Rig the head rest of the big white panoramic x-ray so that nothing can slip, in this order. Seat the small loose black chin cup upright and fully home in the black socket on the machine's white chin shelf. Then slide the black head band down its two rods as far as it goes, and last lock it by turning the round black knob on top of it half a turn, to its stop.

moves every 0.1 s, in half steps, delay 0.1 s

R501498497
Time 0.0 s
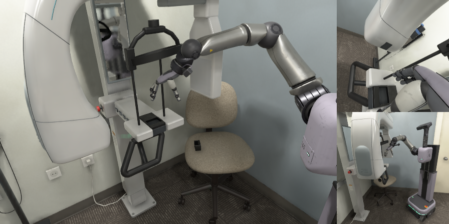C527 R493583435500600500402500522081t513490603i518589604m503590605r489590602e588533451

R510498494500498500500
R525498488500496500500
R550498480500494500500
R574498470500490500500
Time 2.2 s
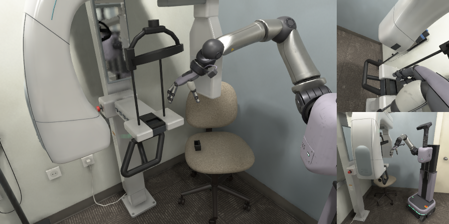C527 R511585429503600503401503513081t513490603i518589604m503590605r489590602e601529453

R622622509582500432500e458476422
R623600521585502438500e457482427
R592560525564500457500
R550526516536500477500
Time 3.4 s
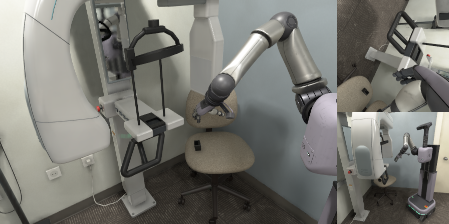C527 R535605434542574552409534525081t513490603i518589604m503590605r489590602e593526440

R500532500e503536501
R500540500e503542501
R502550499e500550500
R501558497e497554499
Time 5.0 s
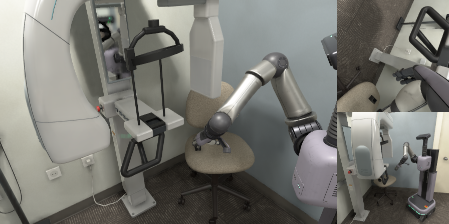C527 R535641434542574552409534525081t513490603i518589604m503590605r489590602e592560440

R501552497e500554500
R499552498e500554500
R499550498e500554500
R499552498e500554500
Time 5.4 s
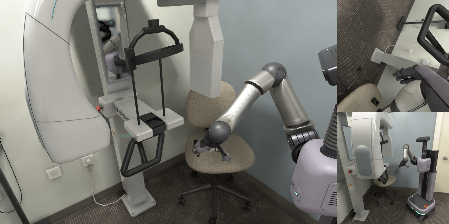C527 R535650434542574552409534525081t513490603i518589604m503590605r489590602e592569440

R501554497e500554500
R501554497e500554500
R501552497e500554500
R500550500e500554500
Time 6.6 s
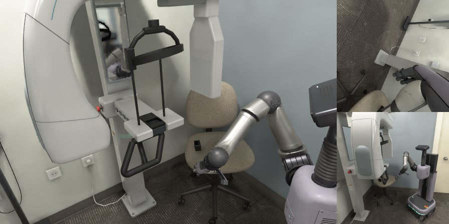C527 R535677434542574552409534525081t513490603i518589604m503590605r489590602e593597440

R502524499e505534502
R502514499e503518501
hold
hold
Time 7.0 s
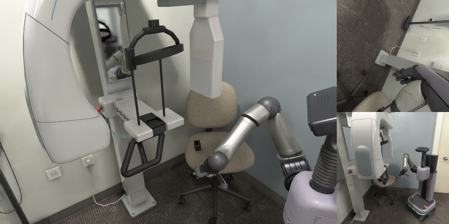C527 R535680434542574552409534525081t513490603i518589604m503590605r489590602e593601440

R499502498
hold
hold
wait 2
R493502505495504504500
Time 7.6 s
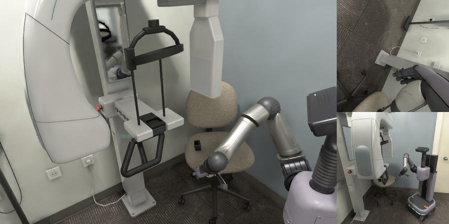C527 R535680434542574552409534525081t513490603i518589604m503590605r489590602e593601440

R477508518488514513500
R453514543476528525500e497514529
R429522574465544540500e498522544
R409530617455560553500e498530559
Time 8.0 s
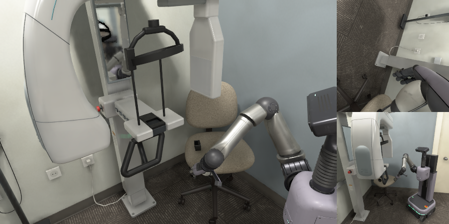C527 R528683439538584537410526534081t513490603i518589604m503590605r489590602e593603444

R402538663451574565500e500542574
R409546712450586572500e503552583
R433552760453594580500e510560589
R473558800460596583500e517568590
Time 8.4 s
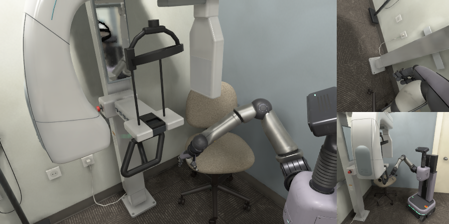C527 R512691470509600497428508568081t513490603i518589604m503590605r489590602e593611457

R524562825469594582500e525574587
R577564827479588576500e531576580
R623562808488578567500e534576573
R656554773495564558500e536572561
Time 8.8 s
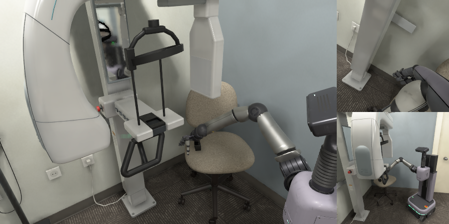C527 R518701524461591490471498596081t513490603i518589604m503590605r489590602e598624472

R672544726500552548500e533564549
R667532678502538536500e530556537
R646518635502528527500e525546529
R613512592502518516500e516536519
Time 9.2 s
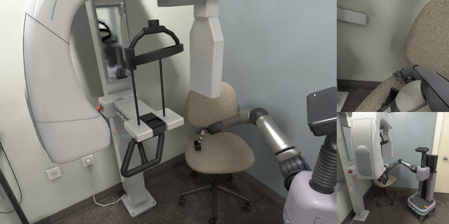C527 R545708558439579502497495600081t513490603i518589604m503590605r489590602e605634480

R572506555502512510500e512526514
R538504524
R514500507
hold
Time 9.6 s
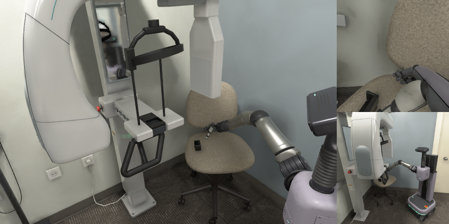C527 R554709565436576505502494600081t513490603i518589604m503590605r489590602e606637481

R500498500500500500500
hold
hold
R492496497501500491500
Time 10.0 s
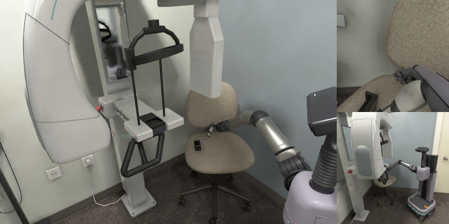C527 R555709565436576505502495600081t513490603i518589604m503590605r489590602e606637481

R486494497501500480500
R472490496502500467500
R464488495500498457500
R455488495499498451500
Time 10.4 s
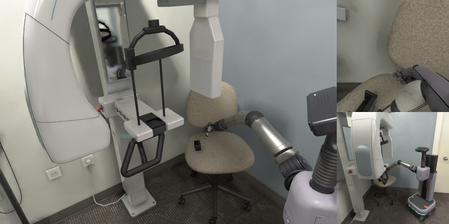C527 R552708565449586505500494600081t513490603i518589604m503590605r489590602e593637477

R451494492499500449500
R456512492500502457500
R465534493501502470500
R476554495
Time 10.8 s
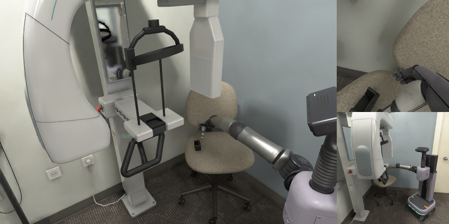C527 R545710564473596505499495600081t513490603i518589604m503590605r489590602e576648469

R483566496
R488566496
R488562498
R488554498
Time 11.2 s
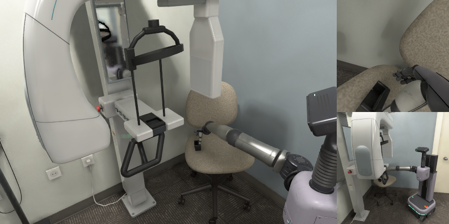C527 R542722564475597505499495600081t513490603i518589604m503590605r489590602e575658470

R490550497
R490540497
R493530499
R497518497
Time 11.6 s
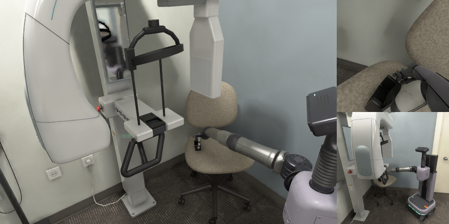C527 R540729564475597505499495600081t513490603i518589604m503590605r489590602e576665471

hold
hold
hold
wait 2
R500496500
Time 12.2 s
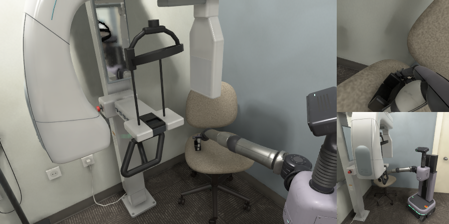C527 R540731564475597505499495600081t513490603i518589604m503590605r489590602e577666471

R500494500
hold
hold
hold
hold
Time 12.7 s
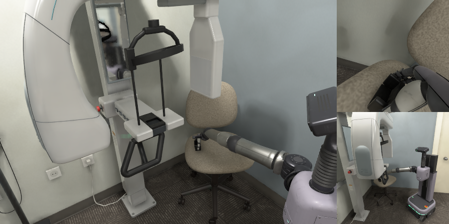C527 R540730564475597505499494600081t513490603i518589604m503590605r489590602e577666471

Rt500508501i500492501m500492500r500492500
Rt500512501i500488501m500488500r500488500
Rt500512501i500487501m500488500r500488500
Rt500504501i500499500m500499500r500495500
Rt500515501i500494501m500498500r500496500
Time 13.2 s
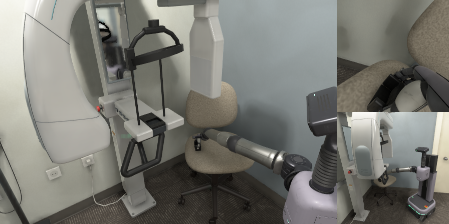C527 R540730564475597505499494600067t513499605i518578606m503578605r490578602e577666471

Rt501529499i500486501m500495500
Rt501535496i499481500m500491500r500495500
Rr500494500
R502494499t501533495i499481499
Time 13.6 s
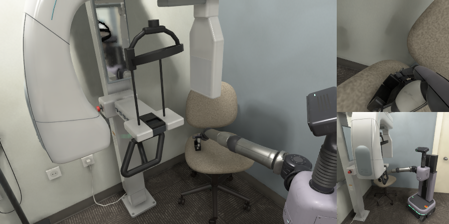C527 R540730564475597505499495600063t513503605i517578606m503578605r489578602e577666471

R502484499
R503474497500494500500r501494500
R504470490500486500500
R514474481500474500500e508438503
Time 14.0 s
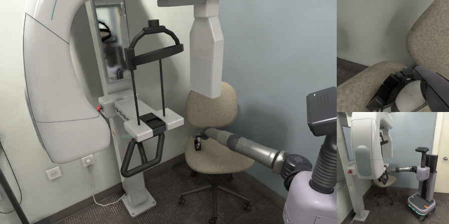C527 R540727563475597504496495600063t514503605i517578605m503578605r489578602e576662471

R520482470500458500500e529424518
R524492462500446500500e550424527
R523496456501440502500
R522498454501438502500
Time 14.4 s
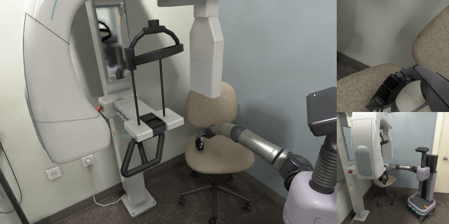C527 R544726558474597497469495595063t514503605i517578605m503578605r489578602e583649475

R522498452501436502500
R521498455501438502500
R520500459501442502500t499532496i500481500
R518504469501454502500
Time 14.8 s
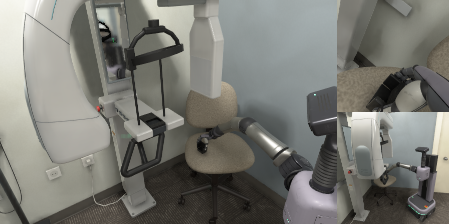C527 R548726550476596489438494578063t513503605i517578605m503578605r489578602e594645480

R511510480500472500500
R506514489500486500500
R504514494
R503512497
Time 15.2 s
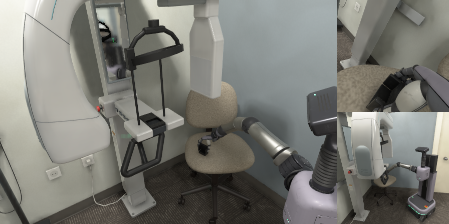C527 R549728548477596486428493569063t513503605i517578605m503578605r489578602e597646481

hold
hold
R500498500
hold
hold
